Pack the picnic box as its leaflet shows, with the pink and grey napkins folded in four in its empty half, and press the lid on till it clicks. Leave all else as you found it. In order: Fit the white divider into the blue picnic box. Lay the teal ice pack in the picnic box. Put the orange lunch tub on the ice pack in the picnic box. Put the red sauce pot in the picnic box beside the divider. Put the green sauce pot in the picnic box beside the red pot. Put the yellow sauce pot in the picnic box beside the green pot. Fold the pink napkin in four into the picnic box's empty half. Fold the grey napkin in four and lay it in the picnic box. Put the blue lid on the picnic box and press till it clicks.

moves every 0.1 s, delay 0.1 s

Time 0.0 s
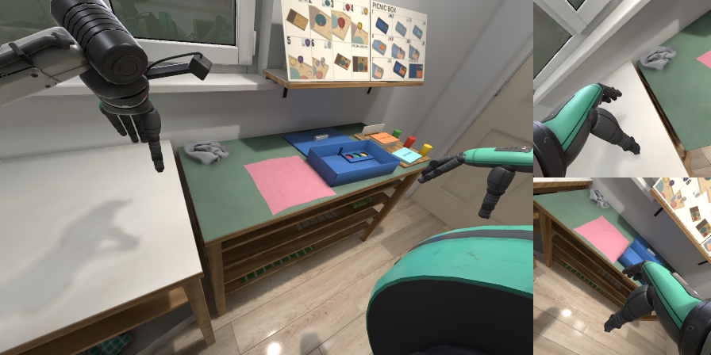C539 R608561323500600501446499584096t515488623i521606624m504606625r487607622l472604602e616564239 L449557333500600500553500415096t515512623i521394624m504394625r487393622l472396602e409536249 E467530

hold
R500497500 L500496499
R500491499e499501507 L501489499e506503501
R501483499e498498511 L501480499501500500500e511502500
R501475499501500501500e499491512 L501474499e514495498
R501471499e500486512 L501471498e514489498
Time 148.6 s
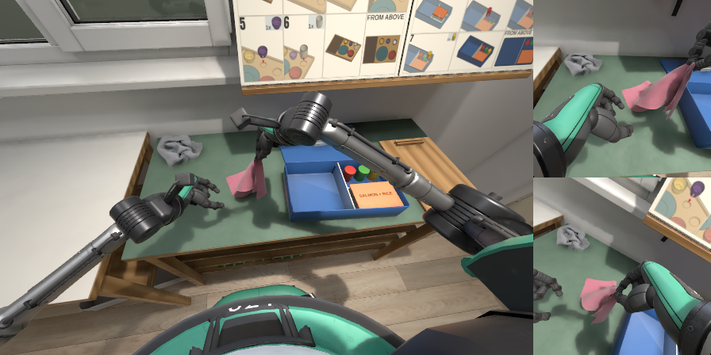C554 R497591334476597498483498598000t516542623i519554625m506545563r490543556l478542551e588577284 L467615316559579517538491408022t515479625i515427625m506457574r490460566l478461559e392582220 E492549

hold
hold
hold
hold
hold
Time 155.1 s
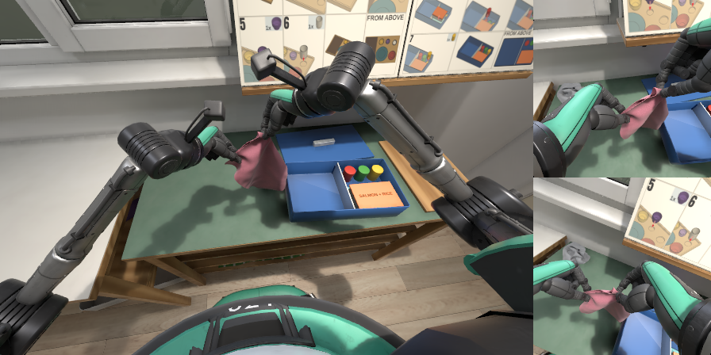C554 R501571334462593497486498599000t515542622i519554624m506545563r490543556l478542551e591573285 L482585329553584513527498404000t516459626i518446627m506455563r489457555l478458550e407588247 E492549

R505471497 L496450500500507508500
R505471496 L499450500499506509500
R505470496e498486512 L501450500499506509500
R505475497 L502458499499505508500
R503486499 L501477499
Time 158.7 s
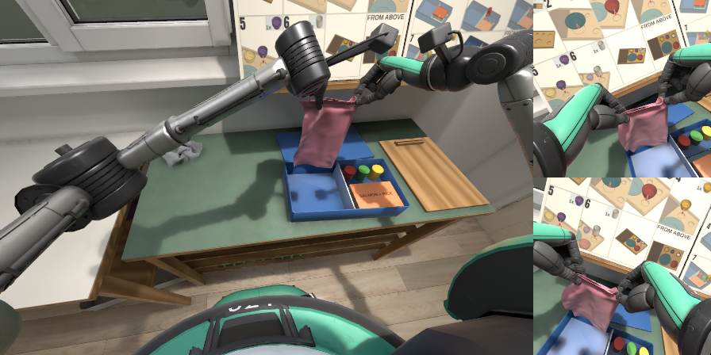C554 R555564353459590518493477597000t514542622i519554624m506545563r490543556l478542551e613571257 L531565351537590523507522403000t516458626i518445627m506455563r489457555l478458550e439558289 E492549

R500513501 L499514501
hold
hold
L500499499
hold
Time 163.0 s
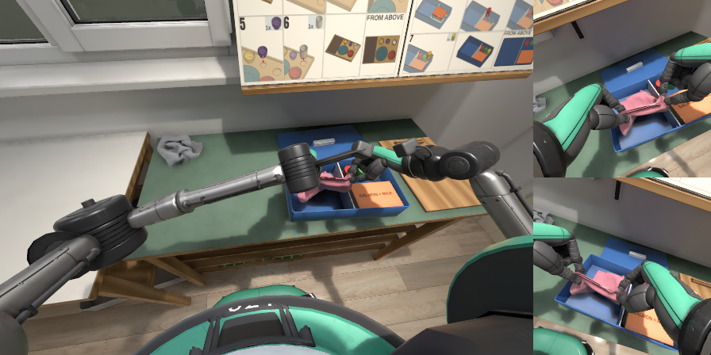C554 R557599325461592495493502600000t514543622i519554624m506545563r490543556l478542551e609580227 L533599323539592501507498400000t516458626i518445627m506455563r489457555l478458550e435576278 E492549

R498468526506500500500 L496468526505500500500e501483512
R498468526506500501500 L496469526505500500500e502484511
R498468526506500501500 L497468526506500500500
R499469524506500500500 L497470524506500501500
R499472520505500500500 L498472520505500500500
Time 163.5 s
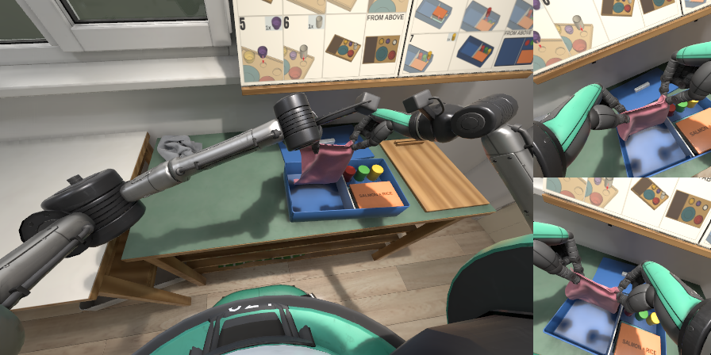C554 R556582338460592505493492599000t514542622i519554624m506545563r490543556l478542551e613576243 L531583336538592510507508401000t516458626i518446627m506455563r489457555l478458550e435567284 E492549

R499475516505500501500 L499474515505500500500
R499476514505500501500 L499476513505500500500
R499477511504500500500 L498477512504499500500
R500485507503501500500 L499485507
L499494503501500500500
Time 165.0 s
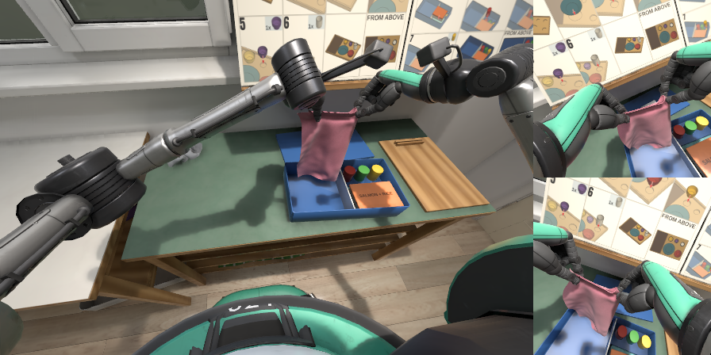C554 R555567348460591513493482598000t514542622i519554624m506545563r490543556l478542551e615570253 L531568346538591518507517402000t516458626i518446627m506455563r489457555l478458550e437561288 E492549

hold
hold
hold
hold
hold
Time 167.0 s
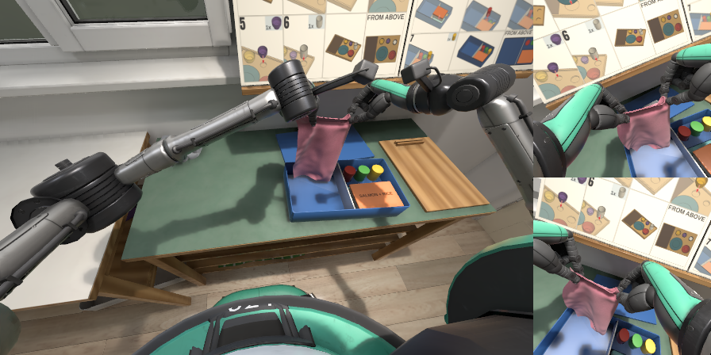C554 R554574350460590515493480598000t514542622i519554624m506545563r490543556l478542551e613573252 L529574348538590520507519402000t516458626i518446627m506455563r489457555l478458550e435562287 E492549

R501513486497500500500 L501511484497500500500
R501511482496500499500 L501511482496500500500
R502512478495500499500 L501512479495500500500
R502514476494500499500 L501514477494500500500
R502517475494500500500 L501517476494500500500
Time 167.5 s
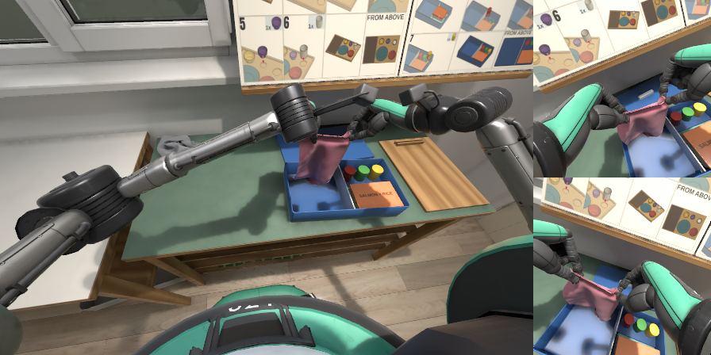C554 R555582341460591509493487599000t514542622i519554624m506545563r490543556l478542551e613576245 L530581338538591514507512401000t516458626i518446627m506455563r489457555l478458550e435567285 E492549

R502519475493500500500 L501520475494500499500e497509494
R502522476493500499500 L501522476493500499500
R502525477494500499500 L501524478493500500500
R502527479494499499500 L501526480494500500500
R502526480494500499500 L501526481495500500500
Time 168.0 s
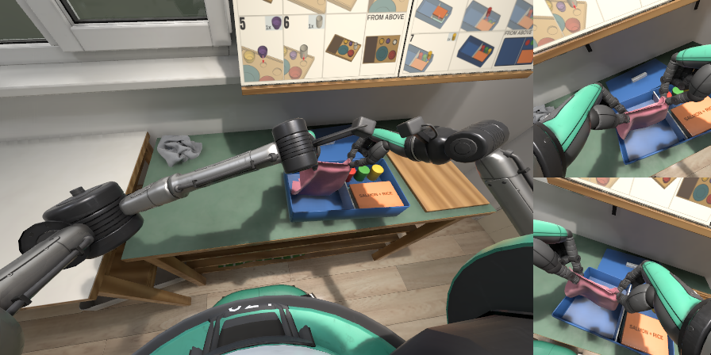C554 R556593328460592499493498600000t514542622i519554624m506545563r490543556l478542551e611578232 L531593326539592504507501400000t516458626i518446627m506455563r489457555l478458550e434573281 E492549

R501526481495500499500 L501525481496500500500
R501524483496500500500 L500522483496500500500
R501515490 L500514490
R501505496 L500505497
R501501500499500499500
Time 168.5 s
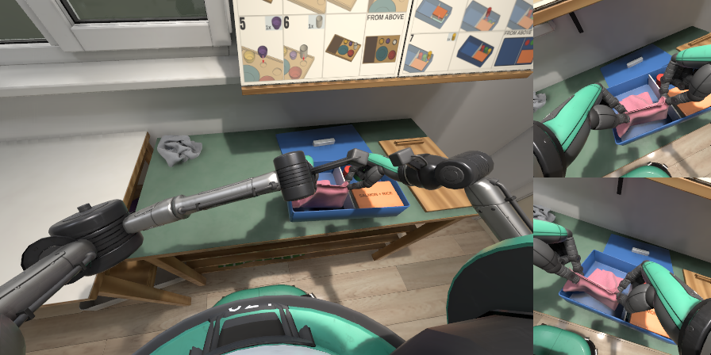C554 R556604320461592493493504600000t514543622i519554624m506545563r490543556l478542551e608580223 L531603318539592498507495400000t516458626i518445627m506455563r489457555l478458550e433578276 E492549

R500500500
hold
hold
hold
hold
hold
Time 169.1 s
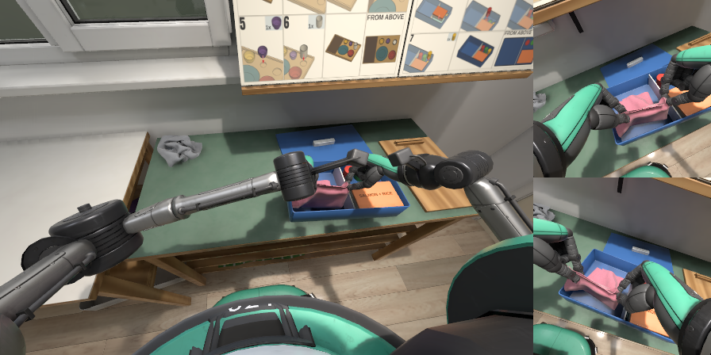C554 R556604320462592492493505600000t514543622i519554624m506545563r490543556l478542551e608580223 L531603318539592498507495400000t516458626i518445627m506455563r489457555l478458550e433579276 E492549

hold
hold
hold
hold
hold
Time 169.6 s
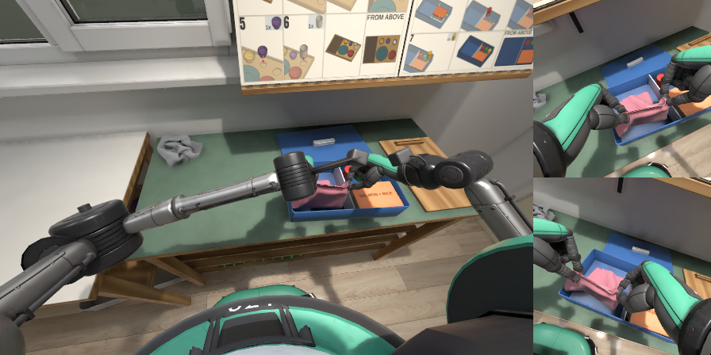C554 R556604320462592492493505600000t514543622i519554624m506545563r490543556l478542551e608579223 L531603318539592498507495400000t516458626i518445627m506455563r489457555l478458550e433578276 E492549

hold
hold
hold
hold
hold
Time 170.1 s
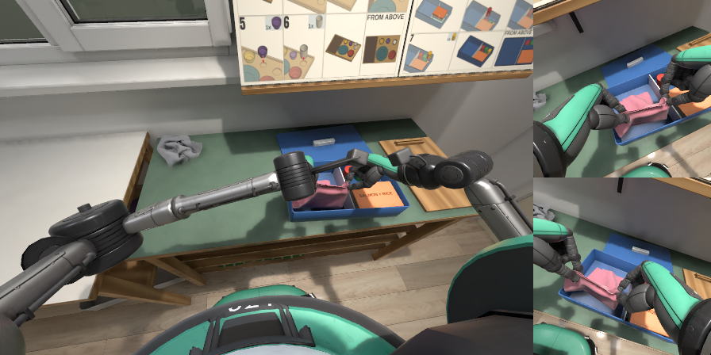C554 R556604320462592492493505600000t514543622i519554624m506545563r490543556l478542551e608579223 L531603318539592498508495400000t516458626i518446627m506455563r489457555l478458550e433578276 E492549

hold
hold
hold
Li503524490
hold
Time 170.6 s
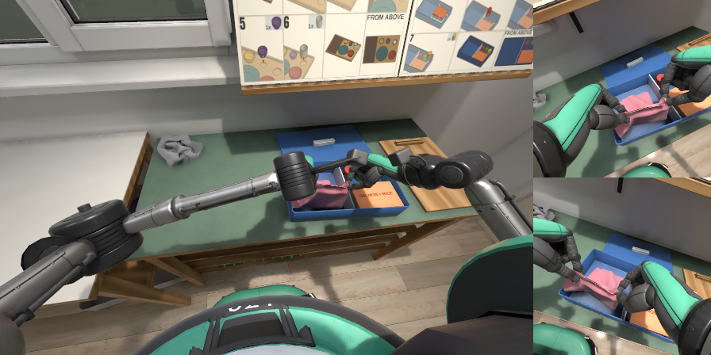C554 R556604320462592492493505600000t514543622i519554624m506545563r490543556l478542551e608579223 L531603318539592498507495400000t515459626i518446627m506455563r489457555l478458550e433578276 E492549

hold
hold
hold
hold
hold
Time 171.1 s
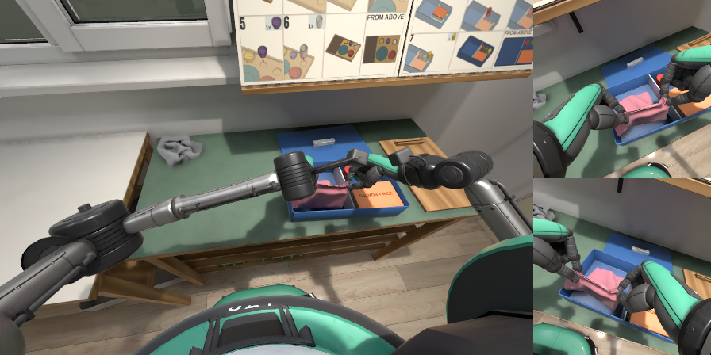C554 R556604320461592492493505600000t514543622i519554624m506545563r490543556l478542551e608579223 L531603318539592498507495400000t514459626i516446626m506455563r489457555l478458550e433578276 E492549

hold
hold
hold
hold
hold
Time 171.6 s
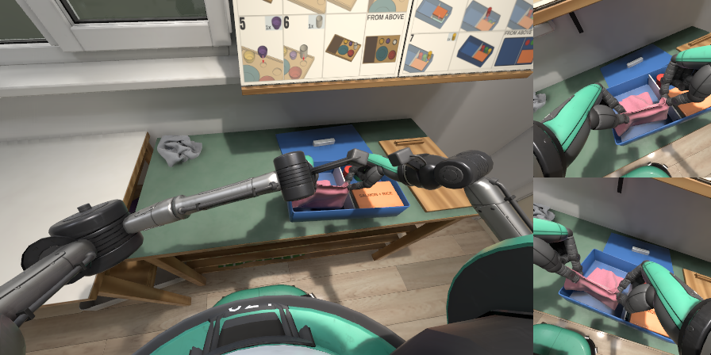C554 R556604320461592492493505600000t514543622i519554624m506545563r490543556l478542551e608579223 L531603318539592498507495400000t515459626i516446626m506455563r489457555l478458550e433578276 E492549

hold
hold
hold
hold
hold
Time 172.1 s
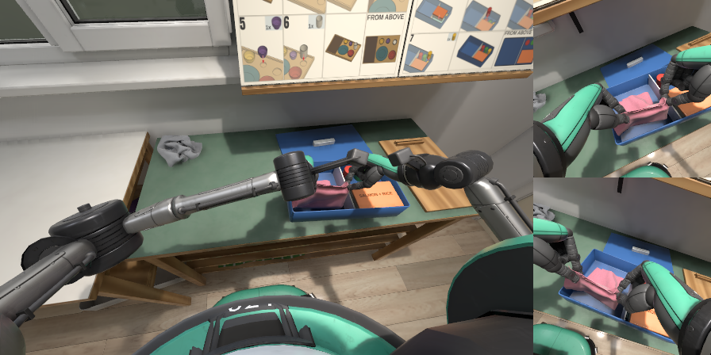C554 R556604320461592492493505600000t514543622i519554624m506545563r490543556l478542551e608579223 L531603318539592498507495400000t515459626i516446626m506455563r489457555l478458550e433578276 E492549

hold
hold
hold
hold
hold
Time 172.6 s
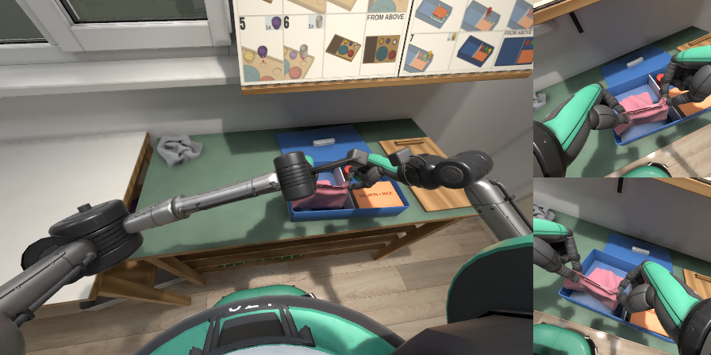C554 R556604320462592492493505600000t514543622i519554624m506545563r490543556l478542551e608579223 L531603318539592498507495400000t515459626i516446626m506455563r489457555l478458550e433578276 E492549

R504509506501500500500 L504509505501500500500
R508518512502500500500 L507518511502500500500e505501500
R507521518502500500500 L506522518502500500500e504500501
R503519522503500500500 L502521523502500500500
R500518525503500500500 L499520526502500500500
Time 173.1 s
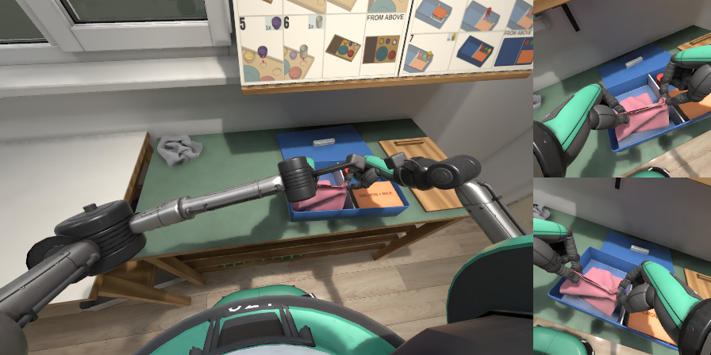C554 R558610325461592494493504600000t514543622i519554624m506545563r490543556l478542551e608581225 L534609322539592500507497400000t515459626i516446626m506455563r489457555l478458550e434579276 E492549

R498518525503500500500 L497519526503500500500
R498517522 L497518523
R499515519 L498517519
R499514518 L498516518
R498515517 L498516518
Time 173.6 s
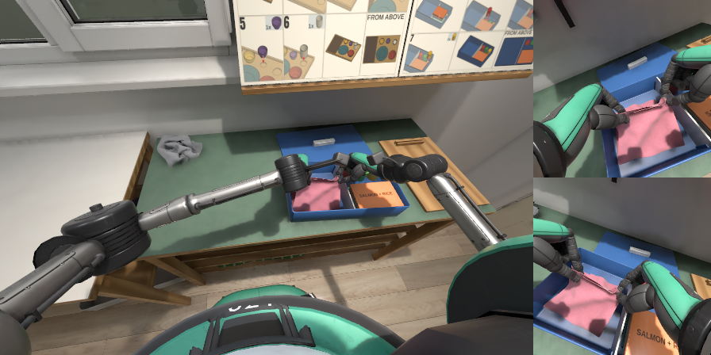C554 R558620337461592497493501600000t514543622i519554624m506545563r490543556l478542551e606584234 L533619335539592502507500400000t515459626i516446626m506455563r489457555l478458550e436579276 E492549

R498515517 L498516517
R499514516 L498514516e505497502
R500508510 L498509510
R500503503
hold
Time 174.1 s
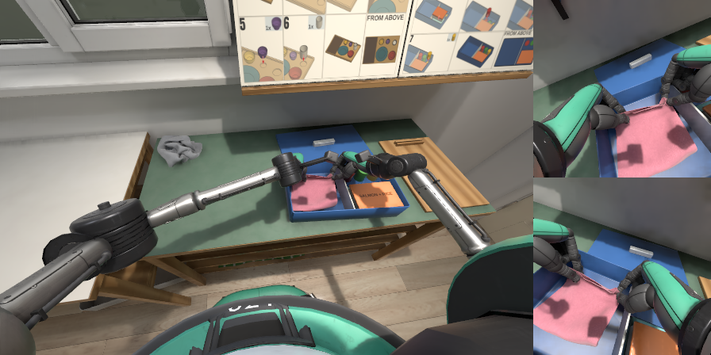C554 R557627345461592497493500600000t514543622i519554624m506545563r490543556l478542551e603586241 L532627343539592502507500400000t515459626i516446626m506455563r489457555l478458550e439579277 E492549

hold
hold
R500499502 L500500502
R500499504t503511496i500488495m500500501r500500501l500500501 L500500504t502478492i504521492m500500501r500500501l500500501
Rt502499500i498499499m500499505r500498504l501498503 Lt501491496i502510496m500501505r501503503l501503503
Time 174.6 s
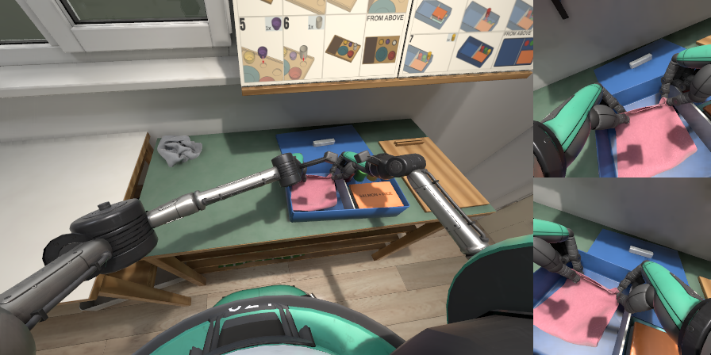C554 R557627345461592497493500600000t514543622i519554624m506545563r490543556l478542551e603587241 L532627343539592503507500400000t515459626i516446626m506455563r489457555l478458550e439579277 E492549

Rt502483502i497515501m500500506r500497508l501498505 Lt500506498i499493500m500499508r500502506l501502505
Rt502477502i497520501m500499509r500499505l501498507 Lt500515498i498483500m500501509r500502508l501502507
Rt501479501i498519501r500500503 Lt500521497i499474498m500500506r500500507
Rt500490500i499509500r500500502 Lt500518499i500480497
R500500500i500502500r500500502l500500502 Lt500508500i500491499m500500501l500500502
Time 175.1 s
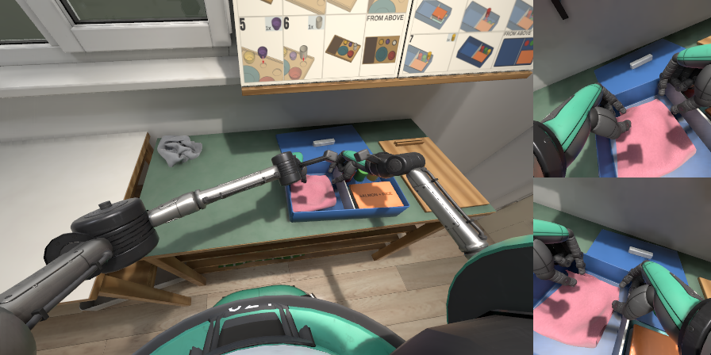C554 R557627346461592497493500600021t515522624i515572625m506543573r490541563l479539558e603587242 L532627344539592503507500400013t515473624i515434626m506456573r490460564l479461558e440579277 E492549

Rr500500502 Li500500501
hold
hold
R500499501 L499499501
R499496506 L499494505
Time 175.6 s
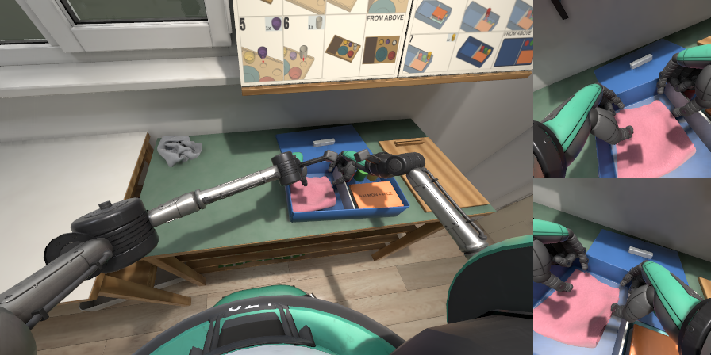C554 R557627346461592497493500600025t515519624i515574625m506543574r490541565l479539560e603587242 L532627344539592503507500400025t515481624i515426625m506456574r490460566l478461560e440579277 E492549

R499492510 L498486509
R501482508 L498477507
R502474503t500497500i500505500 L495470502500501500500
R499469499t500495500i500508500 L487469499500503502500
R494470494500499499500t500496500i500505500m500500501 L476474498501506504500e474487506
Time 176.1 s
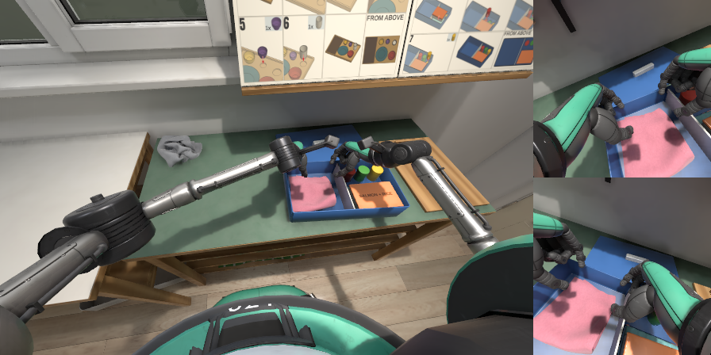C554 R557619349461592497493500600027t515517624i515576625m506543574r490541565l479539560e603585245 L530616346539592503506500400025t515481624i515426625m506456574r490460566l478461560e438576279 E492549

R482472487501497497500 L463483498502511507500e463485503
R470476480501496494500 L452492497502514509500e456486497
R462479475501495493500 L447495497501516510500e455485492
R460482474502495493500 L446496497501516510500e456483490
R460483474502495493500 L447496498502516510500e458482488
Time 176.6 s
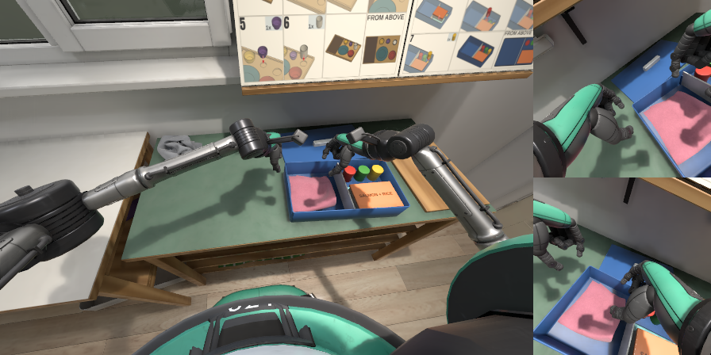C554 R545606339469595497487499599032t515515624i515579625m506543575r490541565l479539560e606584246 L508610345525597499484503401025t515481624i515426625m506456574r490460566l478461560e419569279 E492549

R461484474501494493500 L447497497502516510500e460482486
R461483474501494493500 L447496497502516510500
R463484476501495493500 L447496498502516510500t500502500i500497500
R476490484 L449498501502516510500
R491496494500499499500 L453501506503516510500
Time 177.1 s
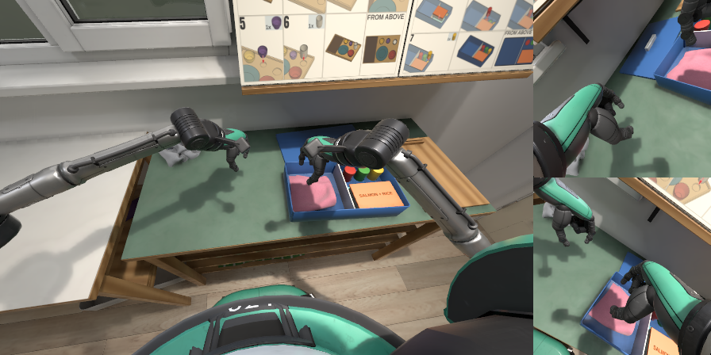C554 R525598326482598498478498598032t515515624i515579625m506543575r490541565l479539560e601586253 L479608344506600499456502410027t515482624i515424625m506456574r490460566l478461560e399559271 E492549

L460505512505516509500
L468508518507516508500
L472511522509515507500
L473512525509515507500
L473513526509515507500e502497503
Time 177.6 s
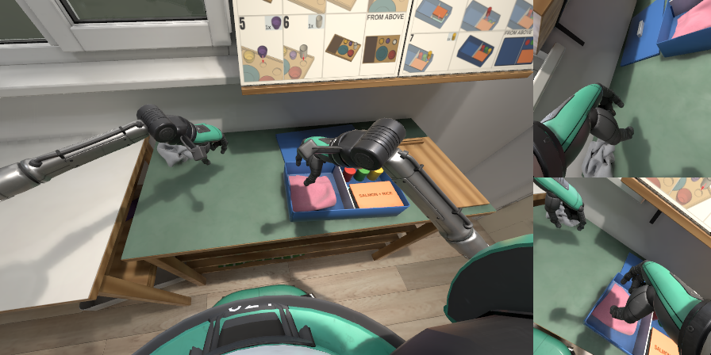C554 R525597326482598498478498597032t515515624i515579625m506543575r490541565l479539560e600586255 L460612353492599512432504426028t515483624i515423625m506456574r490460566l478461560e392555266 E492549

L474513527510515508500e503497505
L474513526510515508500
L474513526510516507500
L474512526510516507500
L474513526510515507500
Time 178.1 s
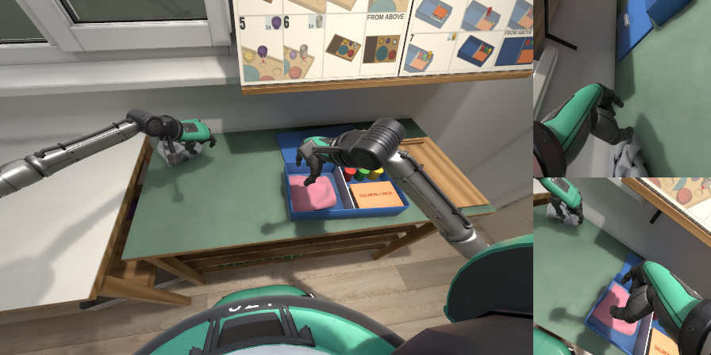C554 R525597326482598498478498597032t515515624i515579625m506543575r490541565l479539560e600586255 L446618368486594532414504449028t515483624i515423625m506456574r490460566l478461560e394555268 E492549

L474513526510515508500
L475512525509515507500
L484507516506510505500
L494503505
hold
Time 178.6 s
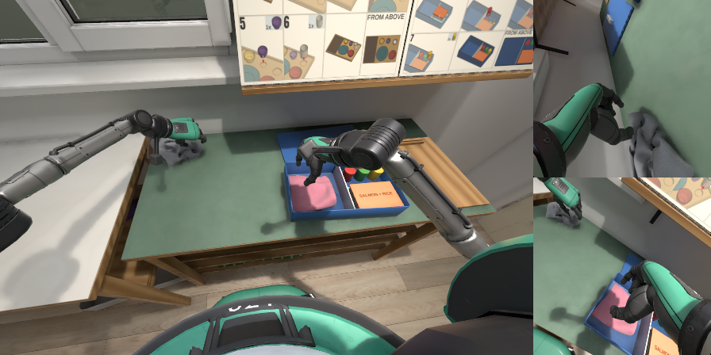C554 R525597326482598498478498597032t515515624i515579625m506543575r490541565l479539560e600586254 L435624379485587547405500469028t515483624i515423625m506456574r490460566l478461560e401560272 E492549

hold
L503511511502498501500
L506523521503496501500
L507525516
L503519507
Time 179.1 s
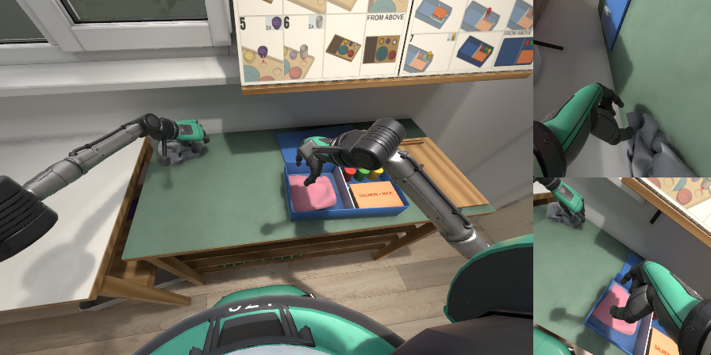C554 R525597326482598498478498597032t515515624i515579625m506543575r490541565l479539560e600586255 L436630385482585549406500466028t515483624i515423625m506456574r490460566l478461560e407562276 E492549

L500516501501500501500
L500515499
L500510499501500500500
hold
hold
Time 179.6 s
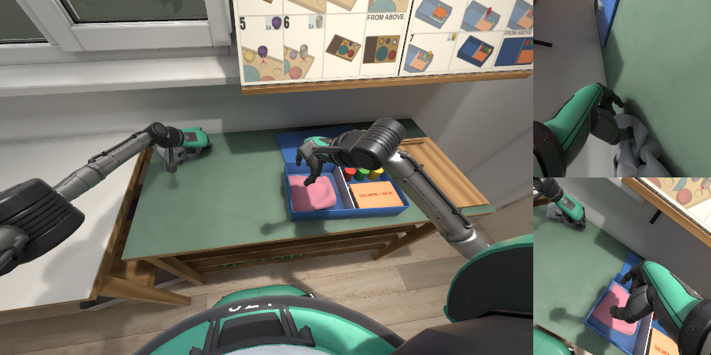C554 R525597326482598498478498597032t515515624i515579625m506543575r490541565l479539560e600586255 L436637385482585550406500466028t515483624i515423625m506456574r490460566l478461560e413566277 E492549

Lt500497500i500503500
Lt500495500i500505500
hold
Lt500496500i500505500
Lt500497500i500505500
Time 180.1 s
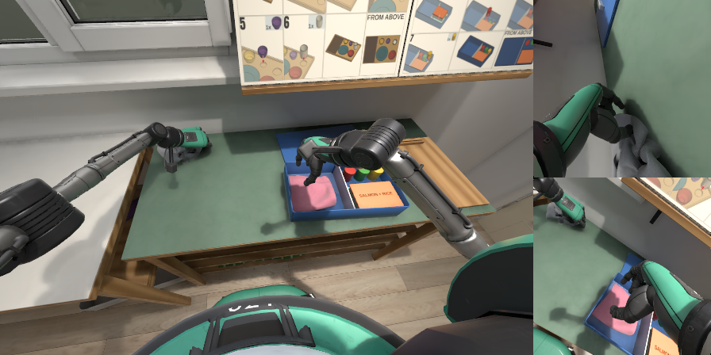C554 R525597326482598498478498597032t515515624i515579625m506543575r490541565l479539560e600586255 L436637385482585550406500466022t515478624i516427625m506456574r490460566l478461560e413566277 E492549

Lt500497500i500505500
Lt500497500i500505500
Lt500496500i500505500
Li500505500
Lt500496500i500505500
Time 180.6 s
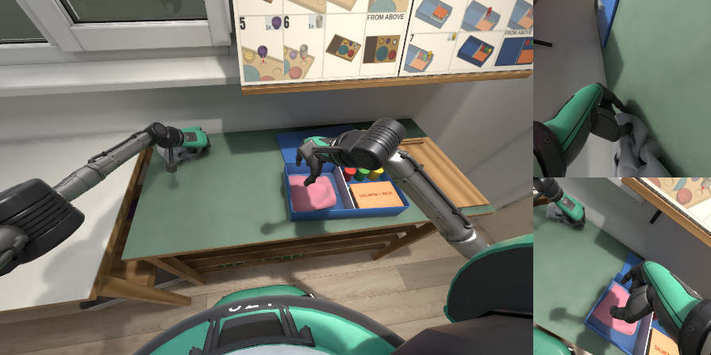C554 R525597326482598498478498597032t515515624i515579625m506543575r490541565l479539560e600586255 L436637385482585550406500466013t515474624i516435626m506456574r490460566l478461560e413566277 E492549

Lt500496500i500506500
Lt499496500i500506500
Lt499496500i500506500
Lt500496500i501506500
Lt500496500i501506499
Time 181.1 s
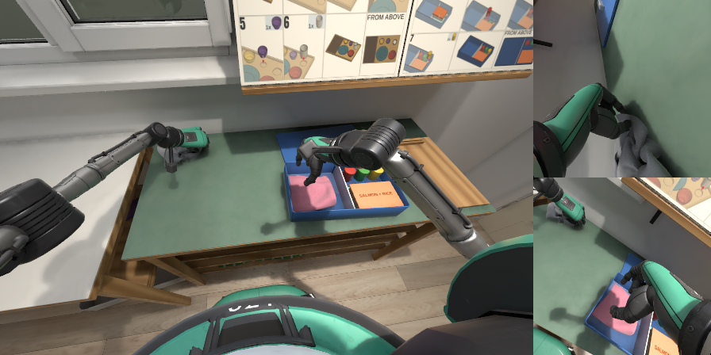C554 R525597326482598498478498597032t515515624i515579625m506543575r490541565l479539560e600586255 L436637385482585550406500466003t515468624i516444626m506456574r490460566l478461560e413566277 E492549

Lt500496500i501506499
Lt500496500i501505499
Lt500495500
Lt500495500i500504499
Lt500494500
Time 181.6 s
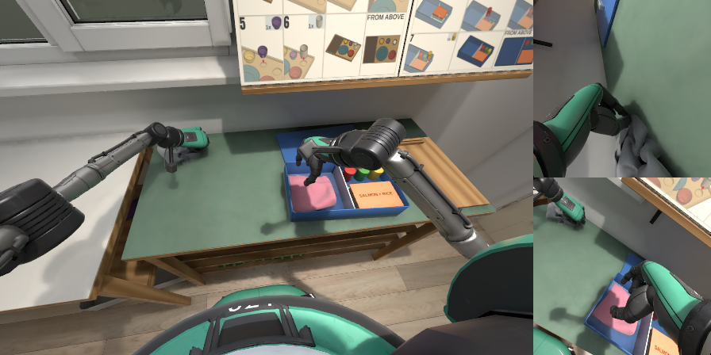C554 R525597326482598498478498597032t515515624i515579625m506543575r490541565l479539560e600586255 L436637385482585550406500466000t515464625i517449626m506456574r490460566l478461560e413566277 E492549

Lt500493500
Lt501490497i501508497
Lt503474489i504523489m500500498r500500498l501499498
Lt506461479i508536478m500500497r500500497
Lt506455475i509539473m500500497l501500497
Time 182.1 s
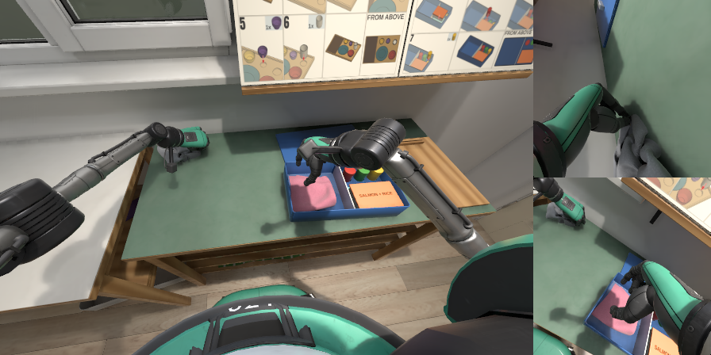C554 R525597326482598498478498597032t515515624i515579625m506543575r490541565l479539560e600586255 L436637385482585550406500466000t514462625i517451625m506456573r490459565l479461559e413566277 E492549

Lm500500497r500500497l500500497
Lm500500497r500500497
Lt508457476m500500497r500500497l500500498
Lm500500497r500500497l501499498
Lm500500497l501499498
Lm500500497r500499497l500499498
